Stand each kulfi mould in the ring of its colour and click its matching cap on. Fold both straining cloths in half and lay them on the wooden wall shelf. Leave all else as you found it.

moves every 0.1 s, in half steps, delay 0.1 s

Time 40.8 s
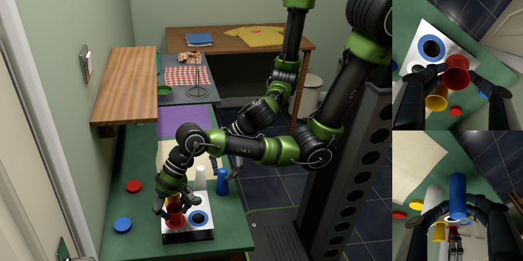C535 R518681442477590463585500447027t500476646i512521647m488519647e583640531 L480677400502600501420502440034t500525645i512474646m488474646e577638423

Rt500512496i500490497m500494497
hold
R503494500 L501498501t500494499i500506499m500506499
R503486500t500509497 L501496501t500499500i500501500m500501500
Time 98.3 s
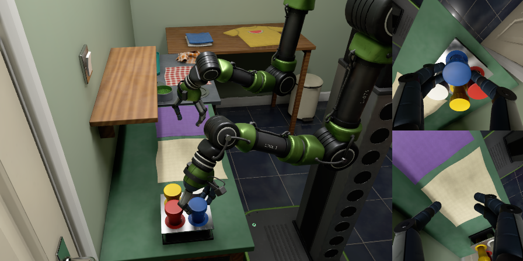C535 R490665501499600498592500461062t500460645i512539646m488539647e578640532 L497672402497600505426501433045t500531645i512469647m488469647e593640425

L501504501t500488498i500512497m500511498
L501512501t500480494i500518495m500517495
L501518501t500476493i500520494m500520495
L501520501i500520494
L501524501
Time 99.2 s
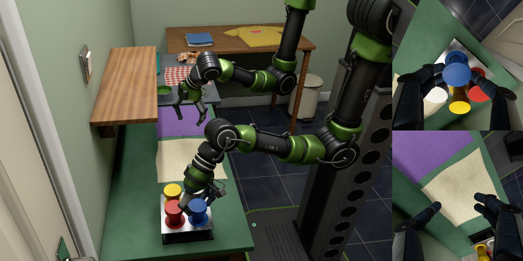C535 R490664501499600497592500461062t500460645i512539646m488539647e578640532 L496674402496600505426500433043t500530644i512469645m488470646e594640425

L503500500
L503486500
L503472500
L503462500
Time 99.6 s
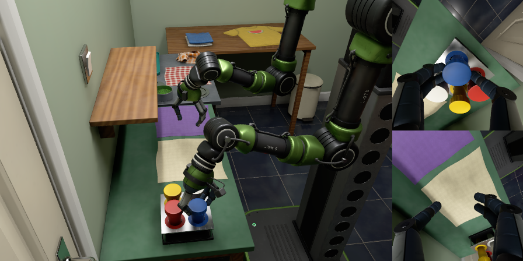C535 R489665500499600498592500461062t500460645i512539646m488539647e578640532 L496671402497600506426501433044t500530645i512469645m488470646e593640425

L504460501
L504474501
hold
hold
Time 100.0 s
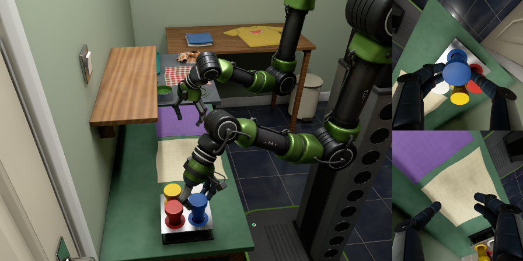C535 R490665501499600498592500461062t500460645i512539646m488539647e578640532 L497667402497600505426501433044t500530645i512469645m488470646e592640425

hold
hold
hold
hold
L501510501t500480494i500516497m500516496
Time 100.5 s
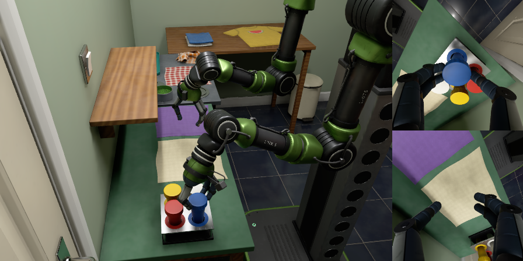C535 R490665501499600498592500461062t500460645i512539646m488539647e578640532 L497667402497600505426501433044t500530645i512469645m488470646e592640425

L501520501t500484496i500514498m500514497
L501528501t500486497i500512498m500512497
L503528500t500488498i500511499m500511498
L503522500t500489498i500510498m500510498
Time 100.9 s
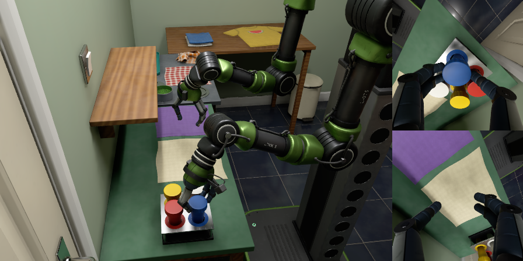C535 R490665501499600498592500461062t500460645i512539646m488539647e578640532 L497671402497600505426501433045t500531645i512469646m488470647e593640425

L504514501t500489498m500509498
L501506501t500490498i500509498m500508498
hold
Li500508499
Lt500491498
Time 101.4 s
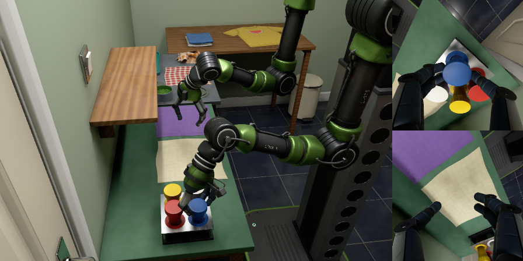C535 R490665501499600498592500461062t500460645i512539646m488539647e578640532 L497673402497600505426501433045t500531645i512469646m488470646e594640425

Lm500507499
R503500500t500496500i500504500m500504499 Lt500493499i500506499m500506499
R501504501500496500500 L503498500t500498500i500502500m500502500
R502510504500494500500m500503500 L503494500t500501500i500499500m500499500
R502516507500492500500i500502500 L503486500t500502500i500498500m500498500
R502520507501490499500 L501476501t500503500i500497500m500497500
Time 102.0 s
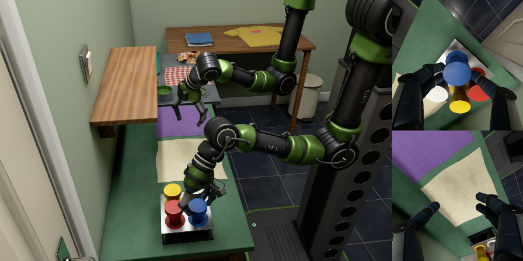C535 R490666501499600498593500464069t500457645i512542646m488543647e579640532 L497672402497600505426501433049t500533645i512467647m488468647e594640425

R503524508501488499500 L501462501t500504500i500496500m500496500
R503526508501486499500 L502454504t500510500i500491500m500490500
R502528510500486500500 L501456520499506501500
R502528510500486500500 L500466541497510500500
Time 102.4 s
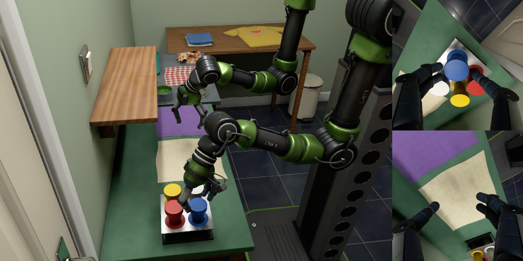C535 R490670502500600498595499470070t500457645i512543646m488543647e581640534 L497666402496600505426501433062t500540645i512461647m488462647e592640425

R502530510500486500500 L499482565497516500500
R500530511500484500500 L498494584497520500500
R500530511500484500500 L497508599497526500500i500499500
R502530510500484500500 L494518608497528500500
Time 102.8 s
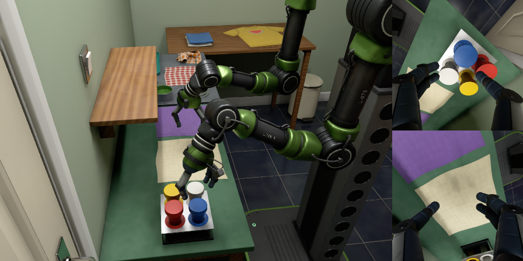C535 R490675504501600499598499479070t500457645i512543646m488543647e584640535 L496664413497600504419500441069t500543645i512458647m488458647e593640426

R502530510501486499500 L493530615499530499500
R502530510501486499500 L495540616499530499500
R500530508500486500500 L493550618499532499500
R502528510500486500500 L493558615499532499500
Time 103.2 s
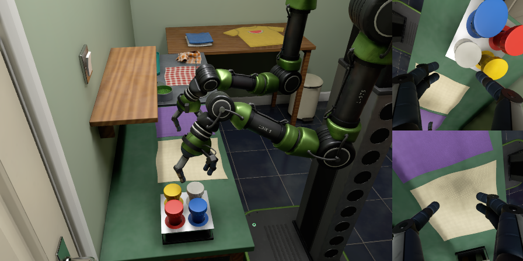C535 R490681506502600499599498489070t500457645i512543646m488543647e585640535 L495670435498600502409499458069t500543645i512457647m488458647e593640427

R502526510500486500500 L493560612500530497500
R500524508501486501500 L494562605500528497500
R502522507500488500500 L494560594500526497500
R502518504500490500500 L497556582500524497500
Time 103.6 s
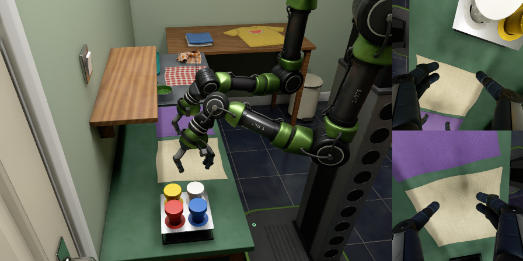C535 R490686507502600500600498496070t500457645i512543646m488543647e587640536 L494680452500600501404501473069t500543645i512457647m488458647e591640429

R502514504500492500500 L496546568499518499500
R502510504 L499534551499514499500
R503506503 L499520530500508500500
R503502500500498500500 L500508514
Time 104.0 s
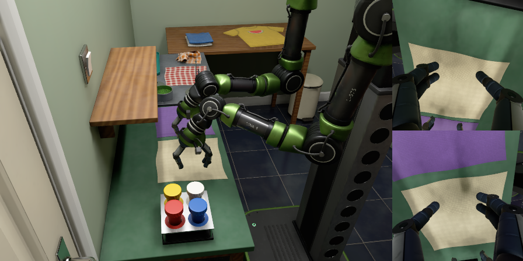C535 R490688508502600500600498500070t500457645i512543646m488543647e587640536 L493688463502600499401502484069t500543645i512457647m488458647e588640431

hold
hold
hold
hold
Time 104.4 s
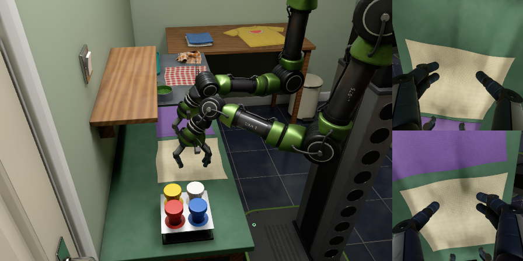C535 R490688508502600500600498501070t500457645i512543646m488543647e587640536 L493688464502600500401502485069t500543645i512457647m488458647e588640431

hold
L501500499
R501498499
hold
hold
L500498500
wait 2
R503514500 L503514500
R504528501 L504528501
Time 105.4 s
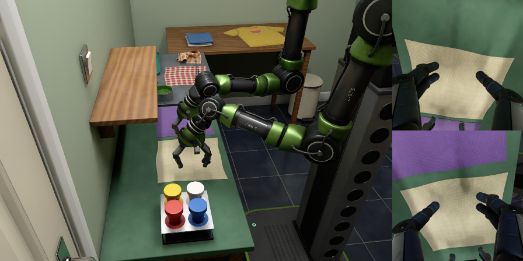C535 R490688508502600500600498501070t500457645i512543646m488543647e587640536 L493689464502600500401502485069t500543645i512457647m488458647e588640431

R504542501 L506542503
R503542503 L504542501
R501536501 L503536500
R501528501 L503528500
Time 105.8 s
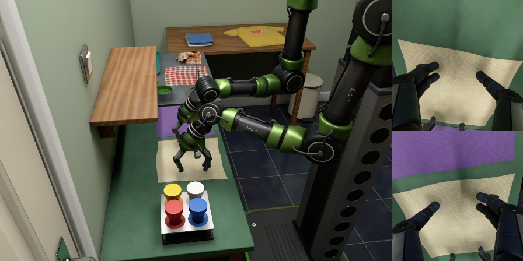C535 R490695508502600500600498501070t500457645i512543646m488543647e588640536 L493695465502600500401502485069t500543645i512457647m488458647e588640431

R503516500
hold
R503506500501500499500t500498501
R503506500 Lm500499500
